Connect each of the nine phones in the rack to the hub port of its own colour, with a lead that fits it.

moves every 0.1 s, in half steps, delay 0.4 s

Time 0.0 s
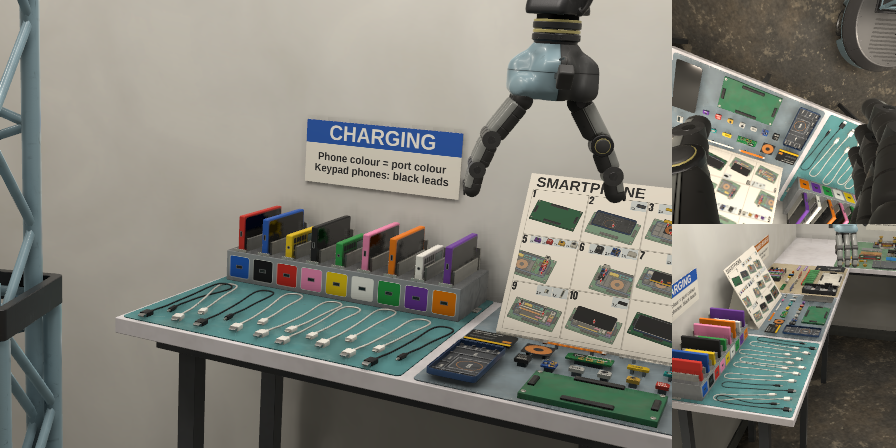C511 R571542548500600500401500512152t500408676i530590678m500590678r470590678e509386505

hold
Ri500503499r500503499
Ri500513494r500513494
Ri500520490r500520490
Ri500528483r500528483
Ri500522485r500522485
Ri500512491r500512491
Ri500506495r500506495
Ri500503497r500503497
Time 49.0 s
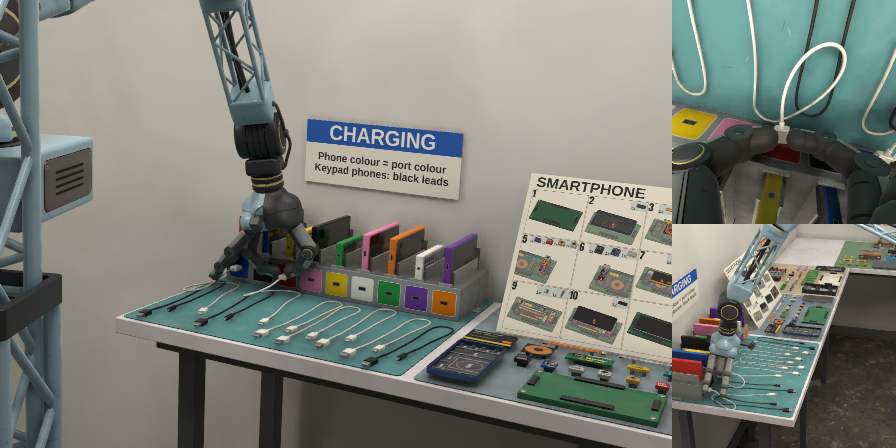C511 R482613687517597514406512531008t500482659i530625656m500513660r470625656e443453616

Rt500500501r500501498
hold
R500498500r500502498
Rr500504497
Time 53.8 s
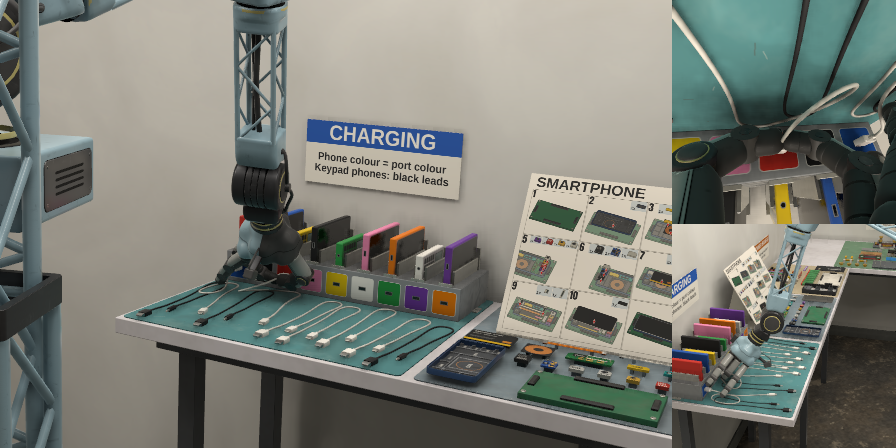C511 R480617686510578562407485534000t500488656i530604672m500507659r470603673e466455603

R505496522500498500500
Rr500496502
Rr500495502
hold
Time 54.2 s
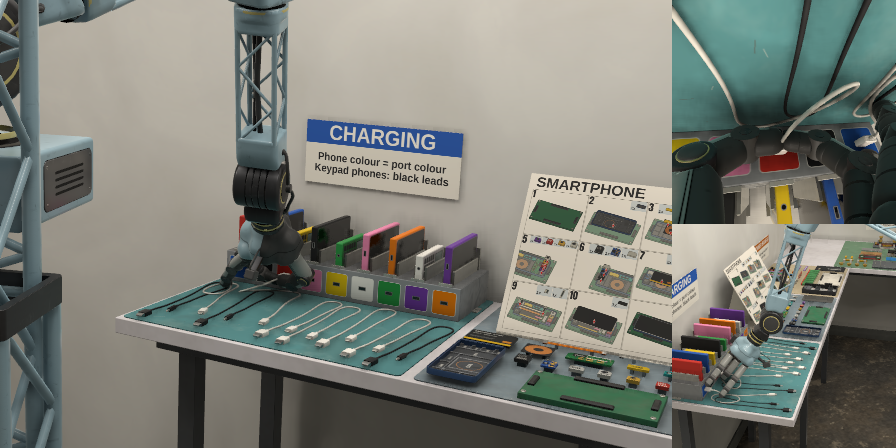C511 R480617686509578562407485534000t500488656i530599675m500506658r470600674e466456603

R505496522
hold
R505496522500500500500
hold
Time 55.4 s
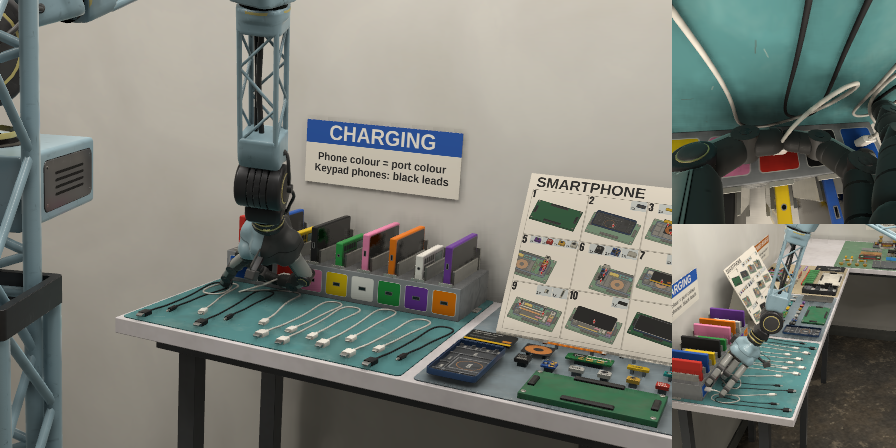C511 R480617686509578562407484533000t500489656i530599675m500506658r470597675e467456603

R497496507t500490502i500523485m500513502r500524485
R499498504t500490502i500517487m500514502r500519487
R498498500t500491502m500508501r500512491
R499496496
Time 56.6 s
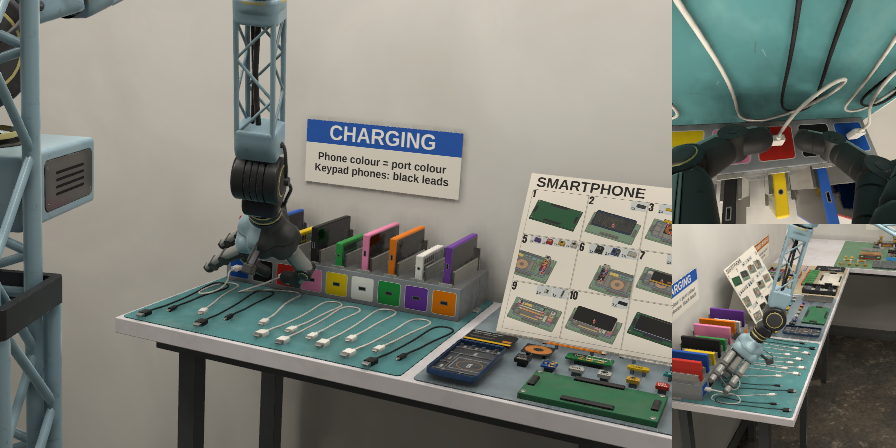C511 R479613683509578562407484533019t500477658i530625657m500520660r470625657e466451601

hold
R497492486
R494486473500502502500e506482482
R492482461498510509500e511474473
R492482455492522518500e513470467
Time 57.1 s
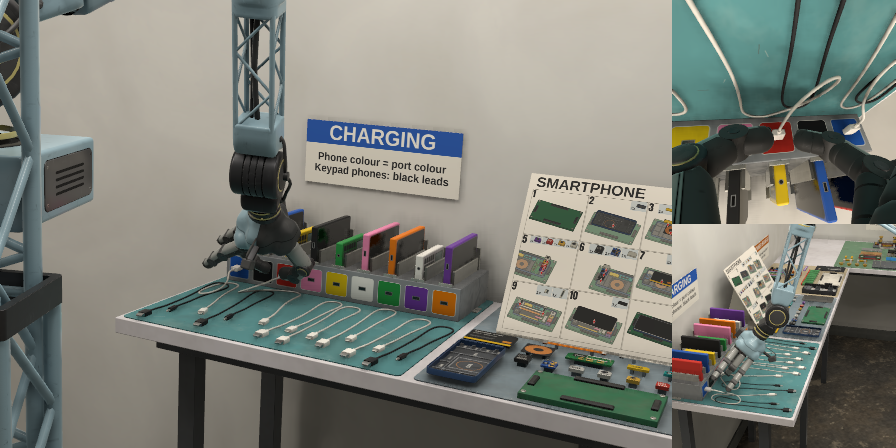C511 R479611681509578562407484533018t500478658i530625657m500519660r470625657e466449600

R492482451488534529500e516468462
R491484447487544535500e520470457
R493486448485550536500e516472460
R495490448483554536500
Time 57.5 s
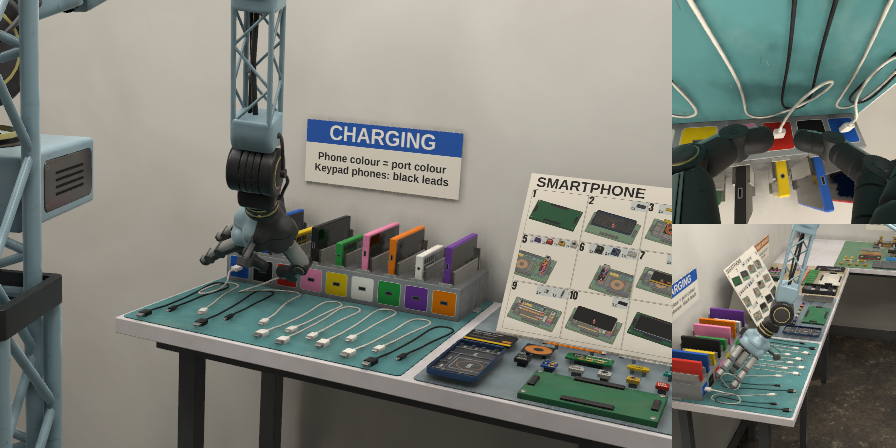C511 R478609676509579561409482536018t500478658i530625657m500519660r470625657e467446596

R496490450481556535500
R496492452480556533500
R497492456482556530500
R499492455480558529500
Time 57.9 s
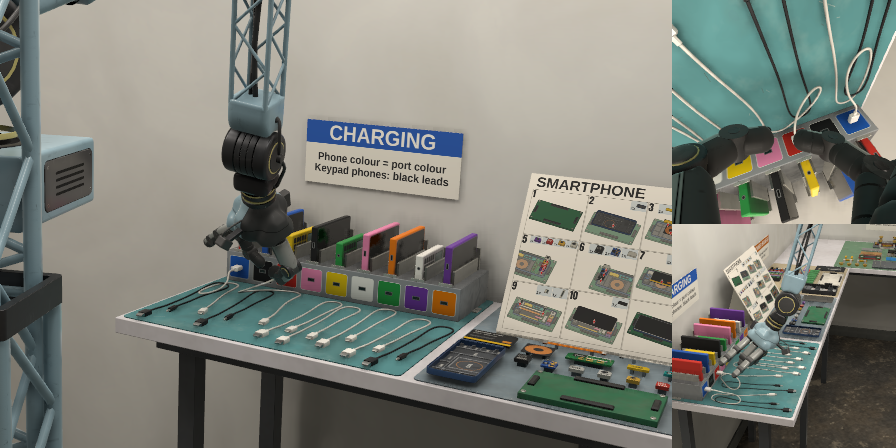C511 R476605663507586550435466568018t500478658i530625657m500519660r470625657e470438586

R501494455479560527500
R500494459478562523500
R500496461478564521500
R500496463477564519500
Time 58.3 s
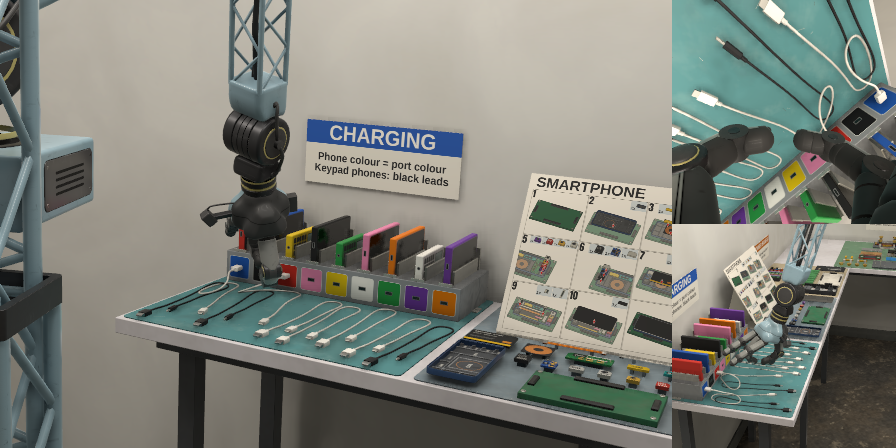C511 R475604652503593536480466592018t500478658i530625657m500519660r470625657e467432584

R502496463477564515500
R505498464474564512500
R505498466473564510500
R506500468475566507500
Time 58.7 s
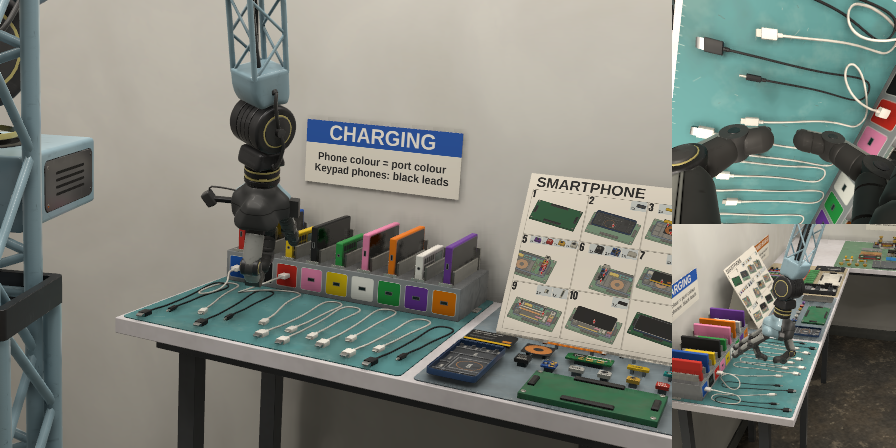C511 R475603643499598521530480593018t500478658i530625657m500519660r470625657e456429589

R505502466474566503500
R506502468471566500500
R506502472471566498500
R509504474471566496500
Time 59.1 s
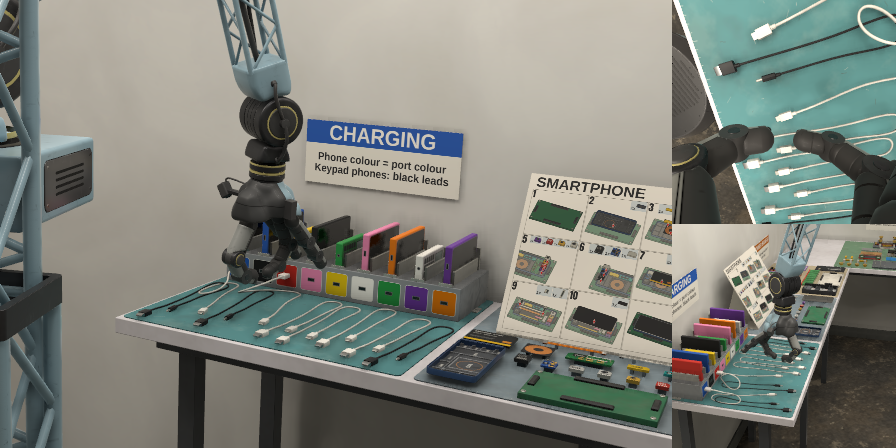C511 R476602635496600505573500569018t500478658i530625657m500519660r470625657e442429600

R509506476472566492500
R507508476471564490500
R508512478469564488500
R510514479470562486500e448576554
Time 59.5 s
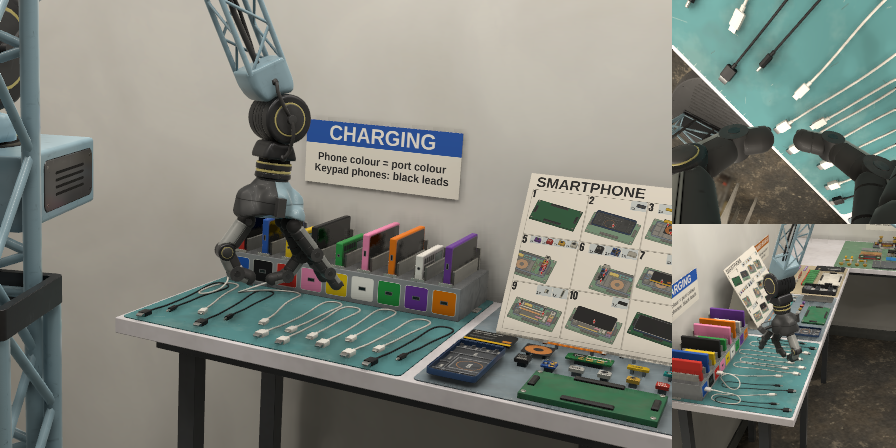C511 R476603628492599488597510523018t500478658i530625657m500519660r470625657e428436611

R507518484472556485500e455574546
R504520489477546487500
R505524493483528489500
R505526497492512493500
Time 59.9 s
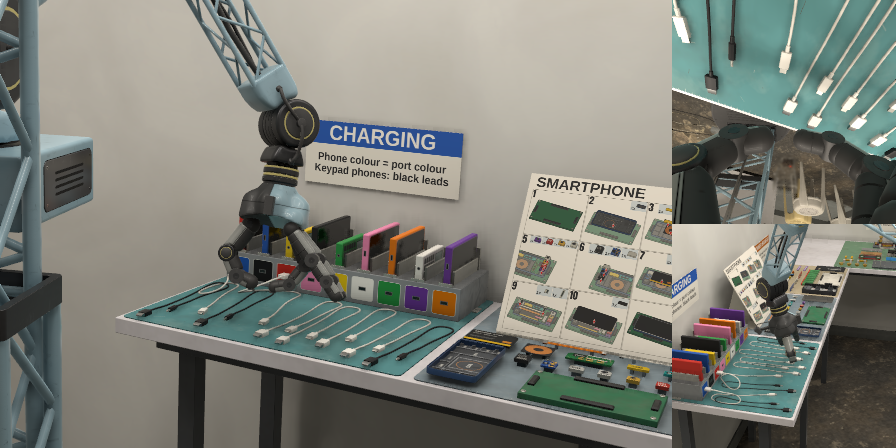C511 R478604623489595472596503472018t500478658i530625657m500519660r470625657e417450622

R502516498498504498500
hold
hold
hold
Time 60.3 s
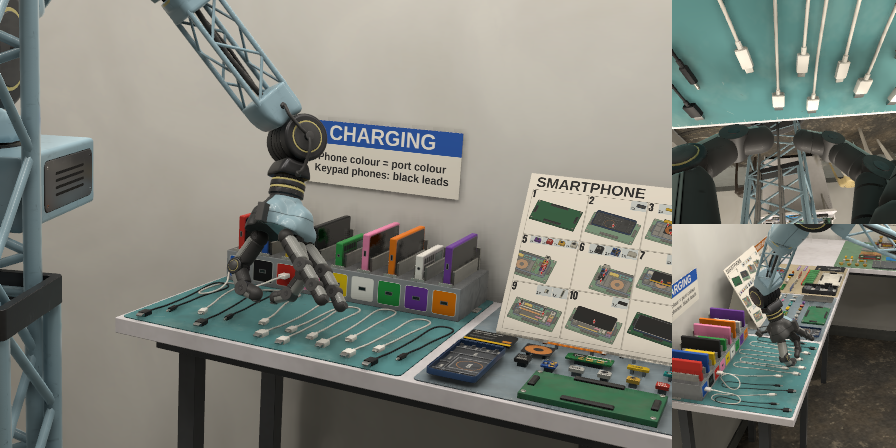C511 R479609621487592462584489446018t500478658i530625657m500519660r470625657e412461628

R498506502500496500500
R497514505500492500500
R497524505500490500500
R497532505500490500500
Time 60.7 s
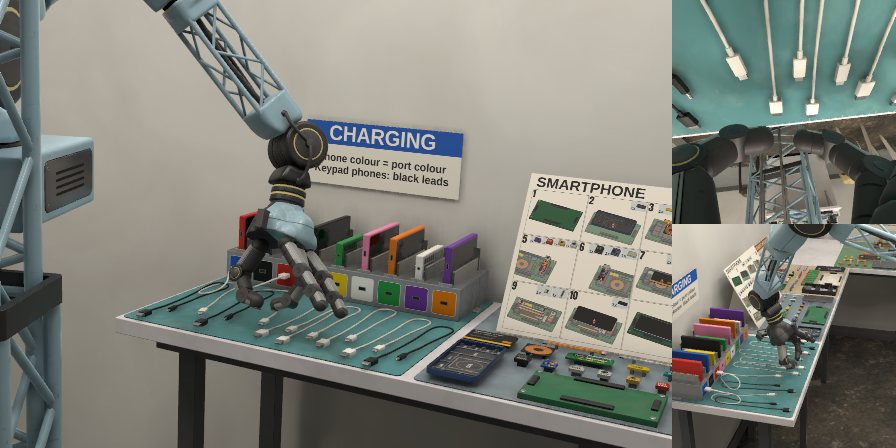C511 R479610620487591462583489445018t500478658i530625657m500519660r470625657e413462628

R498536502
R500532500
R500524498
R500518498
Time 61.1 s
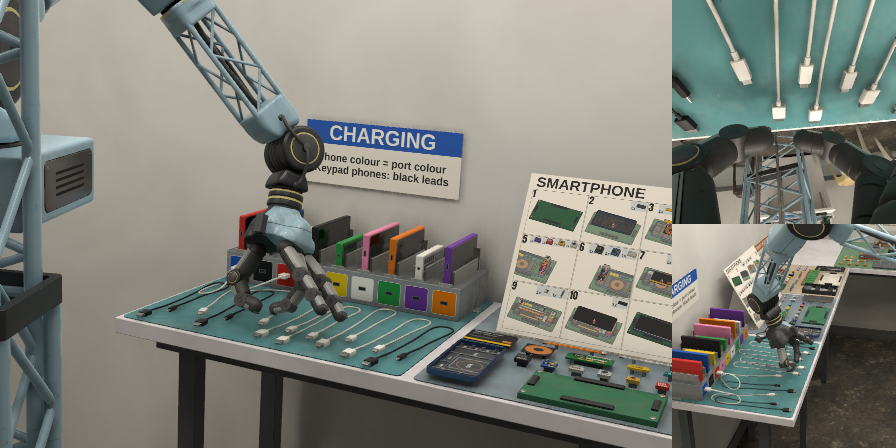C511 R479614621489591461586489450018t500478658i530625657m500519660r470625657e413465629

R500510500
R500504502
hold
hold
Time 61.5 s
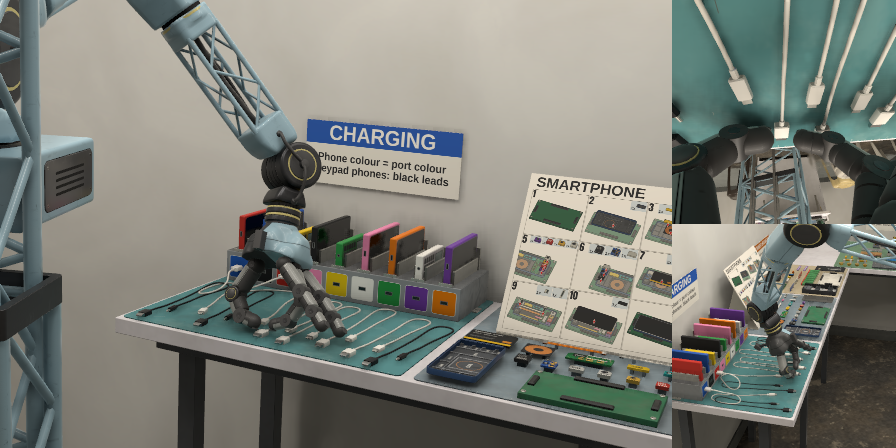C511 R479620621490591460587489451018t500478658i530625657m500519660r470625657e414469631

R500504500t500502501m500497500
Rt500504501m500496500
R500504500m500496500
Rt500503501m500496500
Rt500503501m500496500
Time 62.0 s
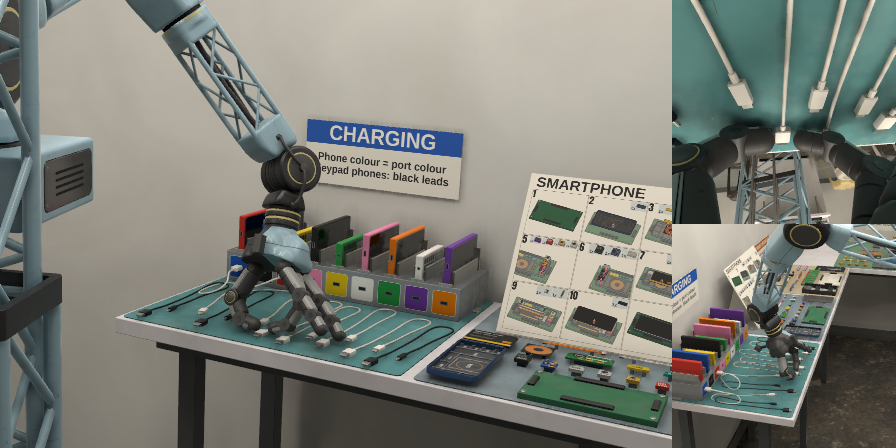C511 R479621621490591461587489452017t500479657i530625657m500519660r470625657e414469631

Rt500499501m500499500
Rt500501499i500496504m500495497r500498502
Rt500504497i500493506m500491494r500494505
Rt500505497i500493506m500490494r500492507
Rt500506498i500492506m500489495r500492506
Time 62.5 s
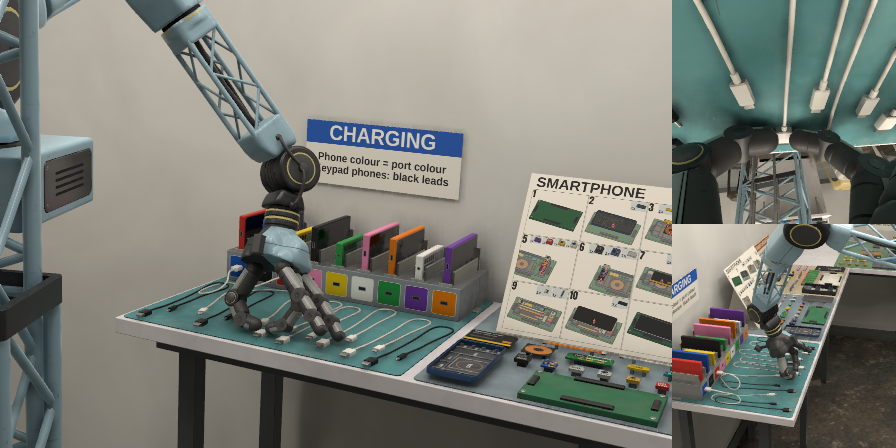C511 R479621622490591461587489452009t500482657i530625657m500515660r470625657e414469631

Ri500492506r500492506
Ri500492506r500492506
R500500500498500500500i500492505r500492505
R500496500496500503500i500492505r500492505
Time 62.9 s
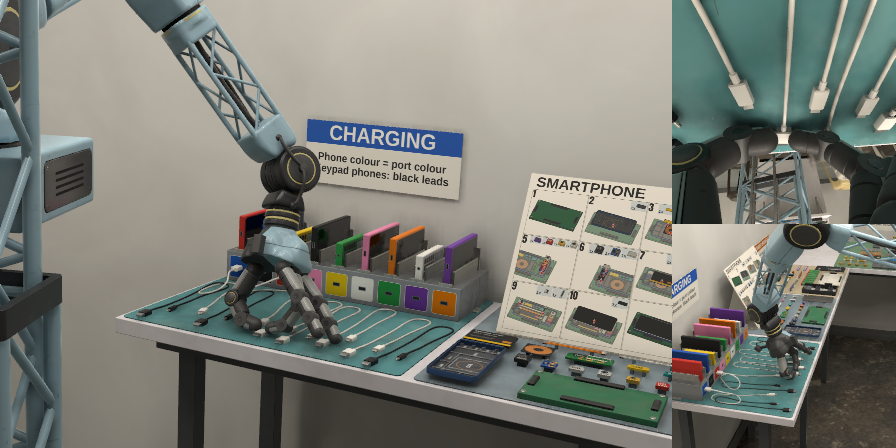C511 R479621621490591461587489452009t500482657i530619662m500514659r470619662e414469631

R500490500493500504500t500507497i500492505r500494504
R498484500491500506500t500508496i500492505m500489495r500493504
R498480500489500506500i500492505
R502478502487500507500t500506497i500492505m500492496r500497501
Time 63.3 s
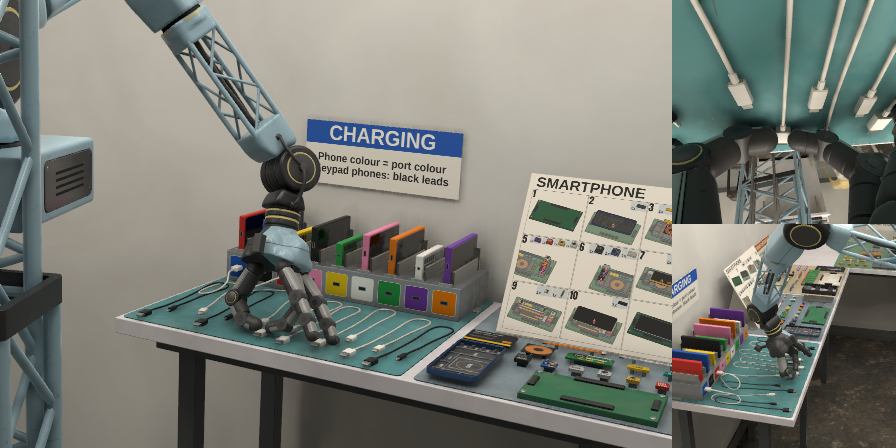C511 R479620621490591460587488452009t500482658i530613666m500514660r470607670e414470631

R502480502489500506500t500504498i500492504m500495497r500497501
R502484500491500506500i500493504r500497501
R500490498r500497501
R500496500i500498501
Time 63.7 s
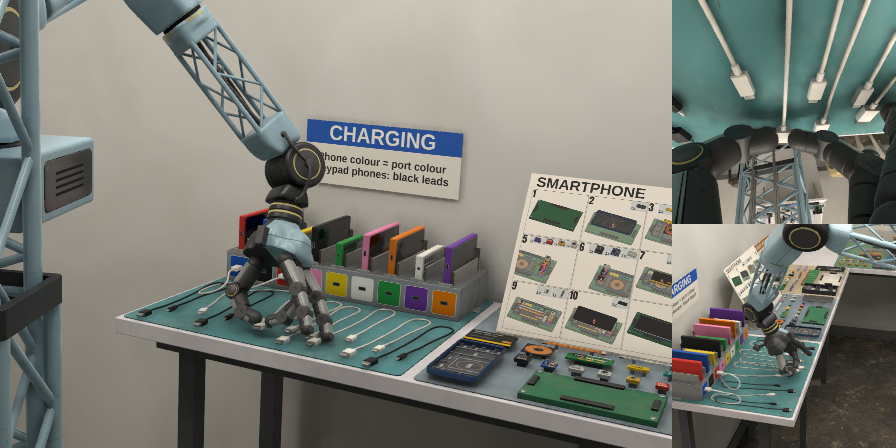C511 R479616621486587453587488453009t500482658i530603672m500514660r470600674e413471631

R500498500498500500500
R500500500
hold
hold
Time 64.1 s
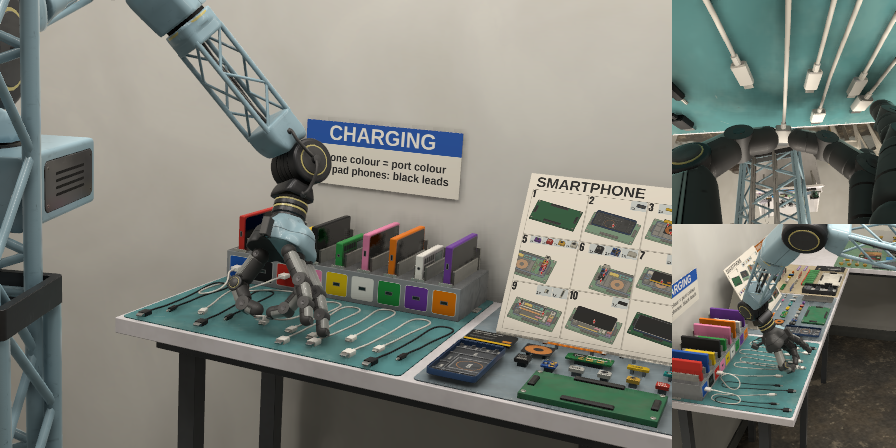C511 R479614621484585449588489453009t500482658i530597676m500514660r470597675e414472631

R499486504t500505498i500503499m500493497r500502499
R498472509500498502500t500508496i500504498m500489494r500503498
R495464517505490505500t500510494i500501499m500485491r500501499
R493464526510478510500i500498500r500499501
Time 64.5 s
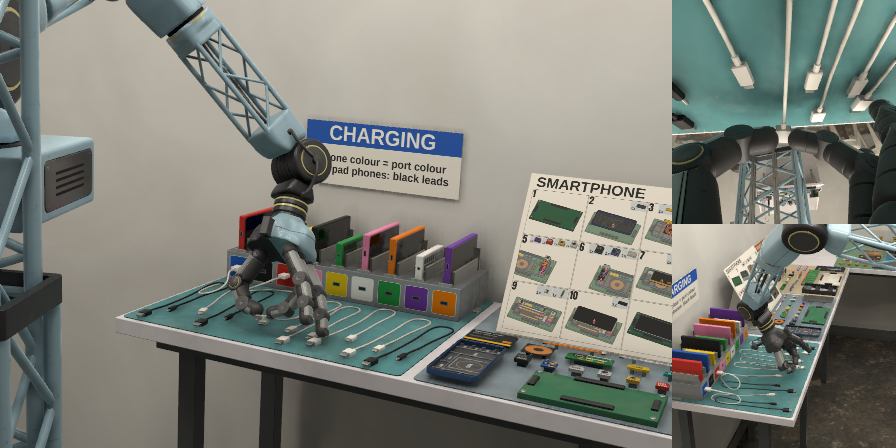C511 R479614621484584449588488453009t500482658i530596676m500514660r470597675e414473632

R491466533518462517500t500511493i500497501m500482490r500497502
R489470535523450524500t500513492m500479488
R489474537524444526500t500515490i500498501m500476485r500497501e515442474
R490478539525442523500t500517489m500474483
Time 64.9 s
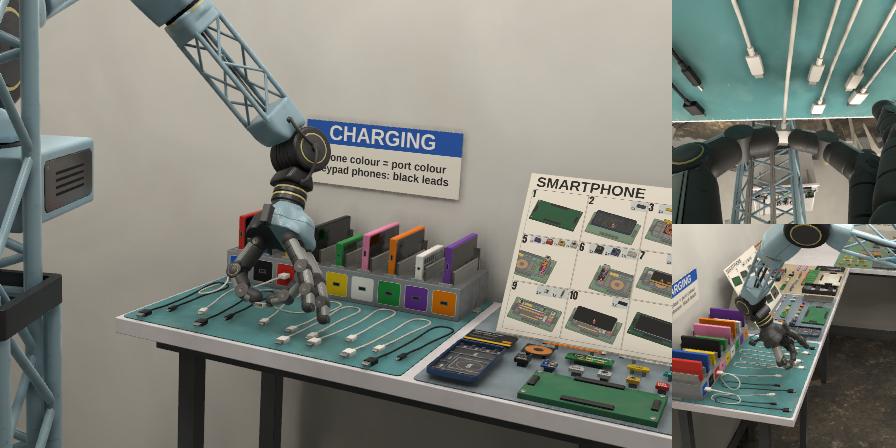C511 R478608624484585450590492458008t500483658i530599674m500514660r470599674e413468630

R488484539525440521500t500519487m500471479
R487486537525440519500t500521486m500469477
R489488537524440517500t500521485
R488492539524438515500
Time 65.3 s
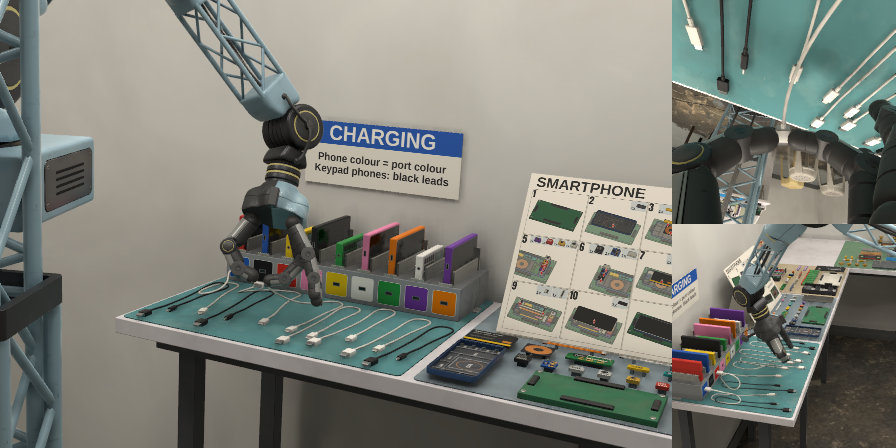C511 R476602633487591461599514501008t500482658i530596676m500514661r470595676e416453624

R490494539523436513500
R490496539523436512500
R490498539522436510500
R490502539522436508500
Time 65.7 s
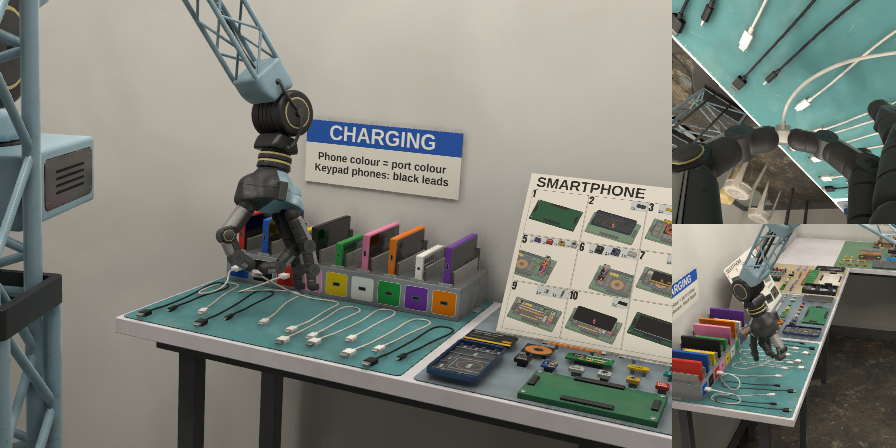C511 R473599642491596472585522548008t500483659i530595676m500514660r470595676e422444618

R488504539522434506500
R490504539521434504500
R490506539520434500500
R490510539520434498500
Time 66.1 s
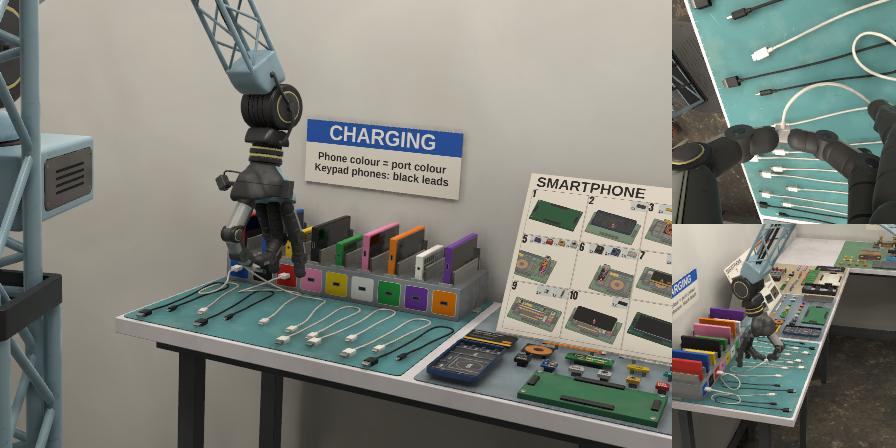C511 R471599651495599484549516585008t500483659i530595676m500514660r470595676e428438612

R490512539518434496500
R492512540518436496500
R490514541517436494500
R493518542518436490500
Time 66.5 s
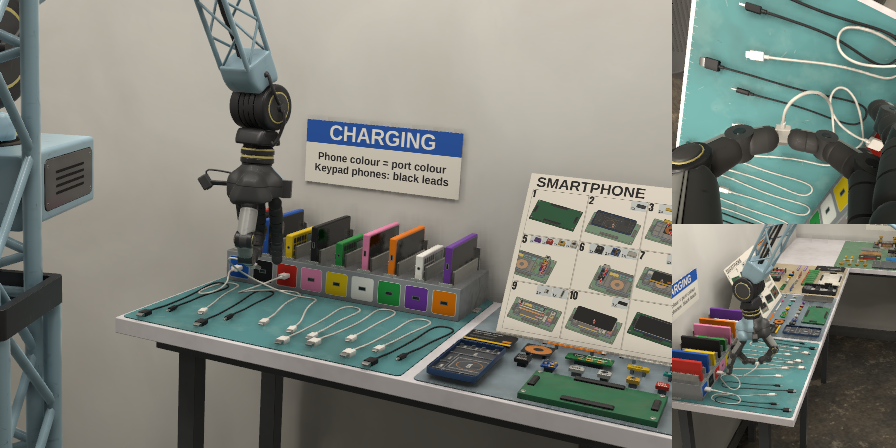C511 R469601660499600497501503600008t500483659i530595676m500514660r470595676e435436608

R493520542518436488500
R493522542516436486500
R495524544513438485500
R496526548513440483500
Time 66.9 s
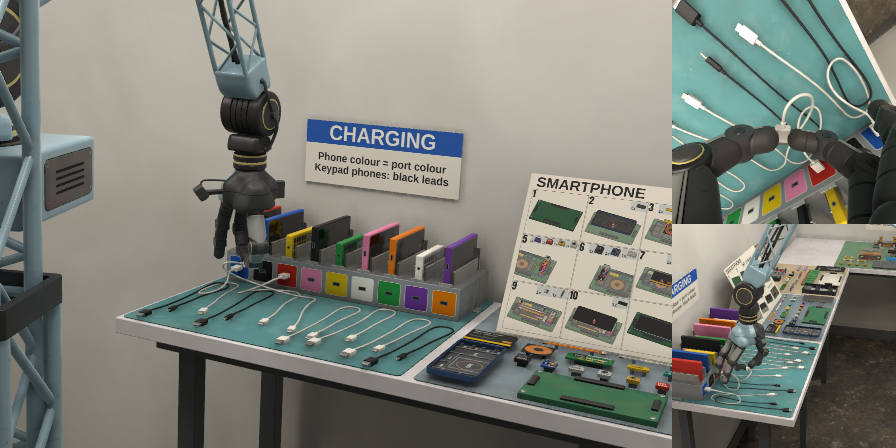C511 R467604669503599510453492588008t500483659i530595676m500514660r470595676e441438607

R500528549511452485500
R504526548510466490500
R509522543505482495500
R509514533502494498500
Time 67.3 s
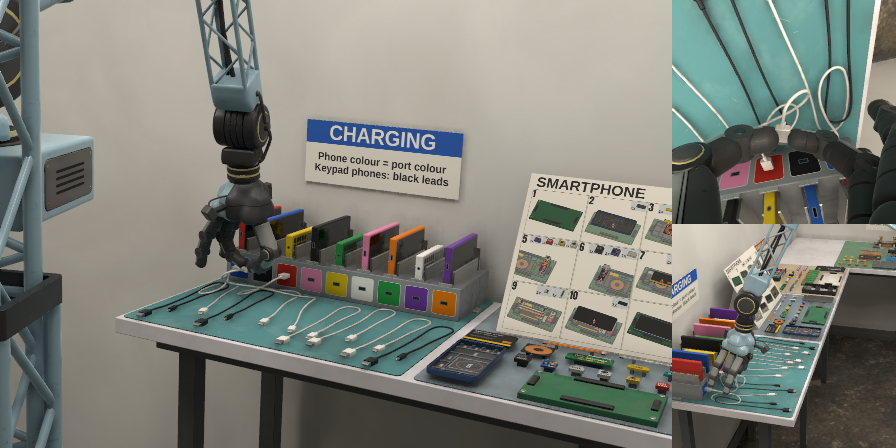C511 R466610679506598521417493556008t500483659i530595676m500514660r470595676e445443609

R506506519t500520485i500499501m500471480r500499501
Rt500517488i500495502m500476485r500496502
Rt500514490i500492503m500480488r500492503
Rt500511492i500495502m500485492r500495502
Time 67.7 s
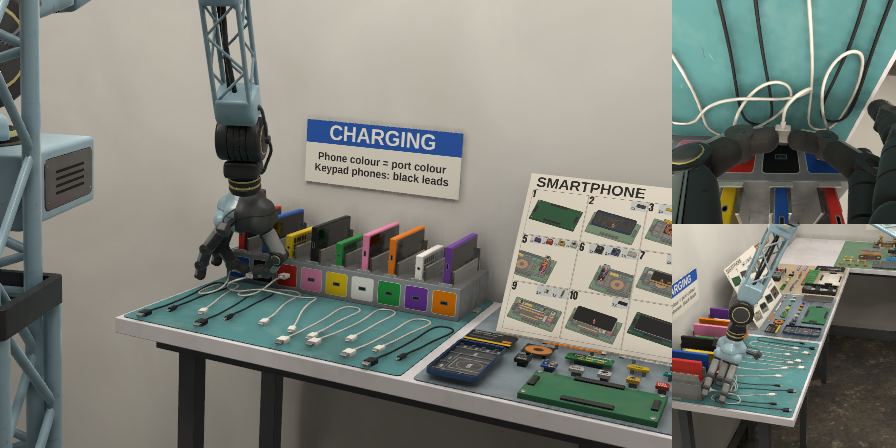C511 R468614689507596526409496541008t500483659i530595676m500514660r470595676e447450612

Ri500510496r500510496
Ri500520490r500520490
Ri500519490r500519490
Ri500519488r500519488
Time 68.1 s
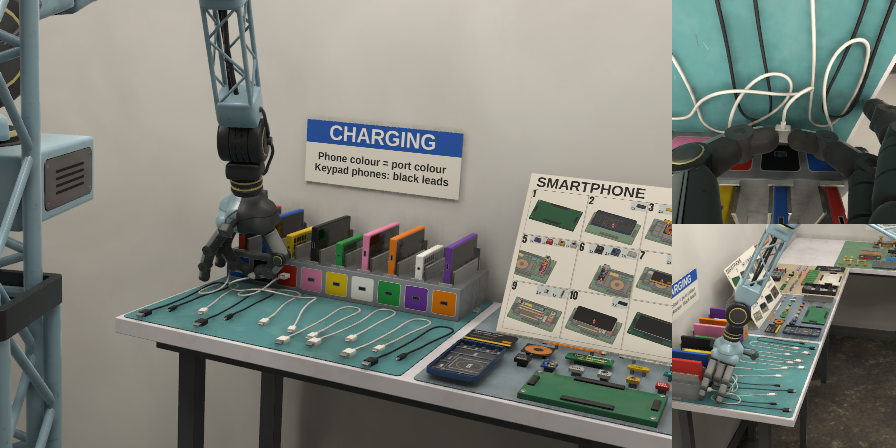C511 R468614690507596526409496541008t500483658i530589678m500514661r470589678e447450612

Ri500518487r500518487
Ri500514489r500515488
Rt500510494i500510492r500510492
hold
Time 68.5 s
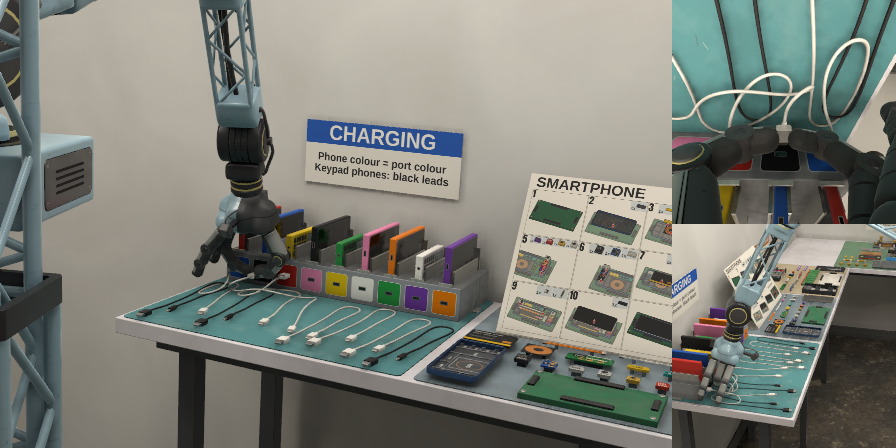C511 R468614690507596526409496541008t500483658i530610668m500514661r470611668e447450612

hold
hold
R503500504500498502500
R506498507501496504500
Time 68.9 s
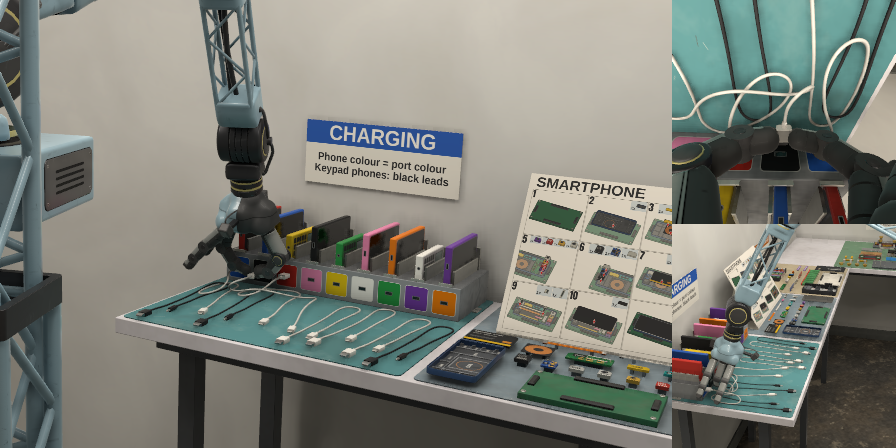C511 R468614690507596526409496541008t500483658i530627655m500514661r470626655e447450612

R508496509501496504500
R508494511501496504500
R504496509501498504500
R505498505501498504500
R503500504
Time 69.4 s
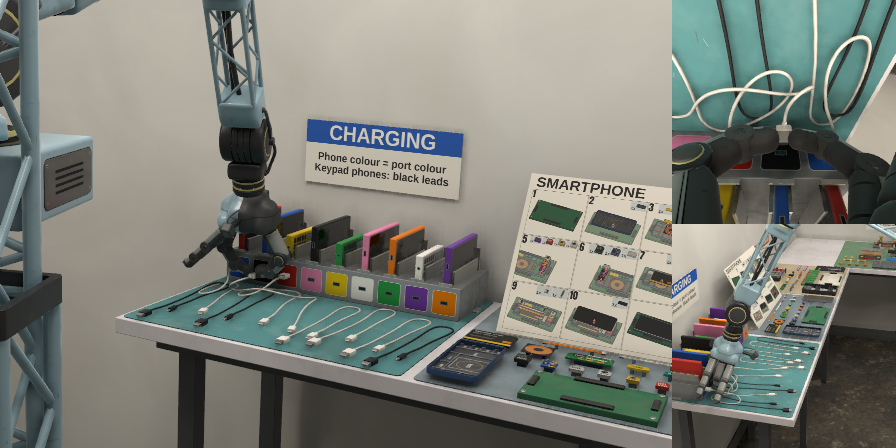C511 R469614691505596526408494540008t500483658i530626655m500514661r470627655e451451611

R503500505
hold
R503502504
R503500504
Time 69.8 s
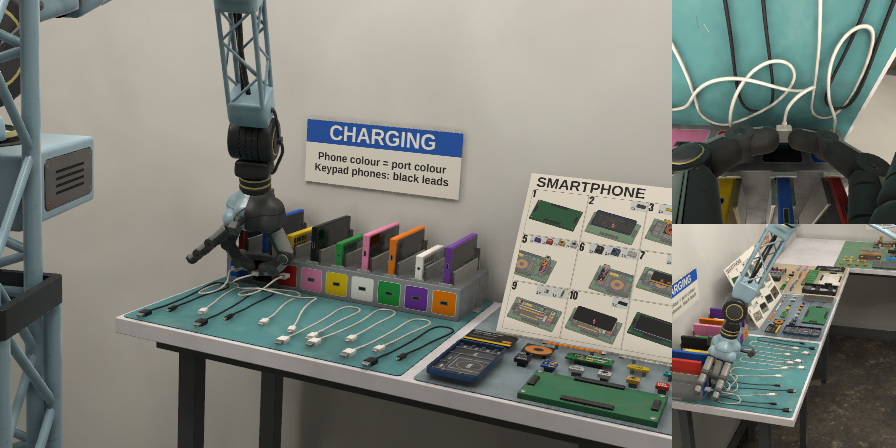C511 R470614692502596527408491538008t500483658i530626655m500514661r470627655e456453609

R503500504
R503500504
R503500504
R503500505498500500500
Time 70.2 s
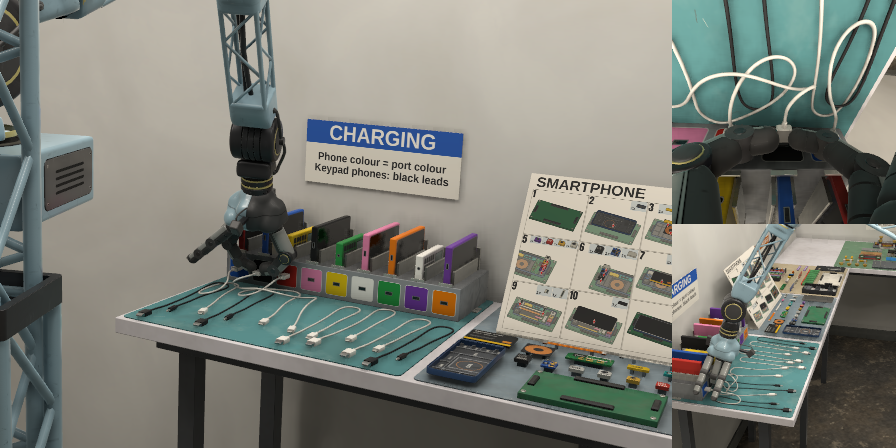C511 R470614693502596527408491538008t500483658i530626655m500514661r470627655e456453609

hold
R503500505
hold
hold
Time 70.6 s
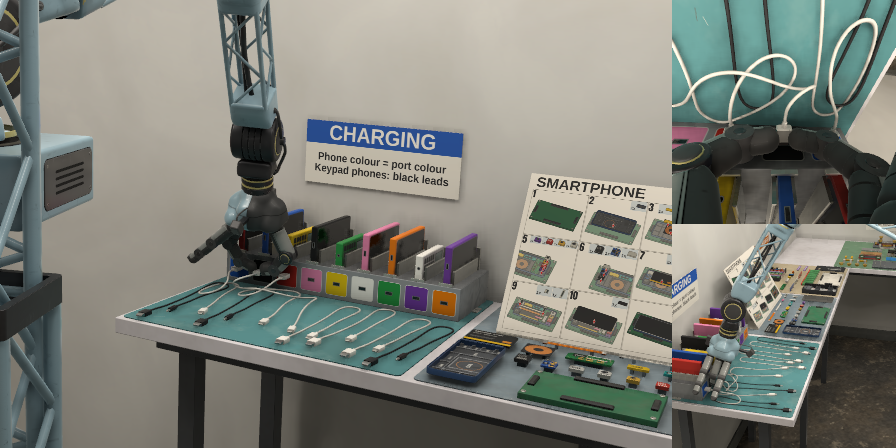C511 R470614693502596527408491538008t500483658i530626655m500514661r470627655e456454609

hold
hold
R496498491
R493496477
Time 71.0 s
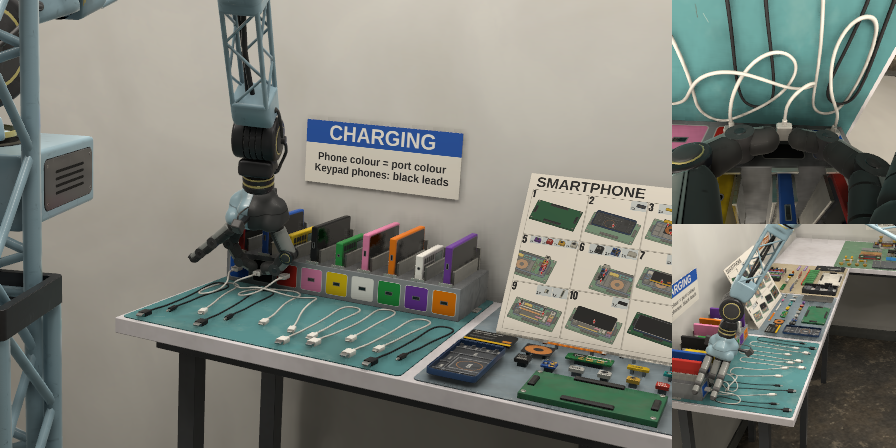C511 R471614694502597526408492538008t500483658i530626655m500514662r470627655e456454609

R489490457
R488486441500502502500
R487486427496512503500
R490486424495522503500
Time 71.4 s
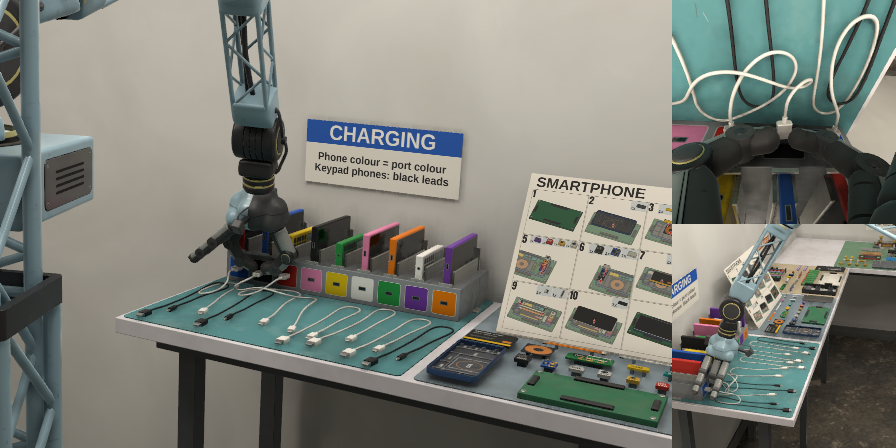C511 R470613693502597526408492538008t500483658i530626655m500514662r470627655e456452609

R489486431491534506500
R494488434487544507500
R497490439487550505500e443472510
R497494446487554505500e438478515
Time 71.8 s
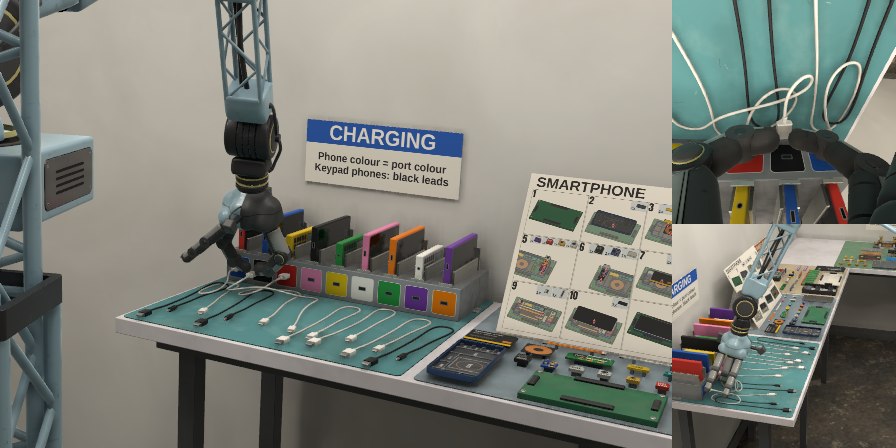C511 R468611679502597525410491543008t500483658i530626655m500514662r470627655e453443604

R497494449488556502500e440484515
R501496449488556501500e440488517
R500496451488556501500e437492520
R499496455489558498500e435496522
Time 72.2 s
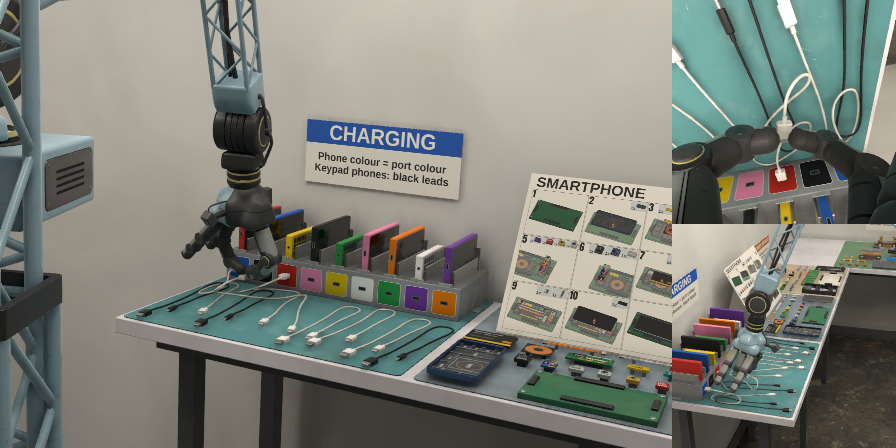C511 R467608665505598517430491571008t500483658i530626655m500515662r470626655e444437605

R501500455489558496500
R503500456489558494500
R503502458490560492500
R504502460490560492500
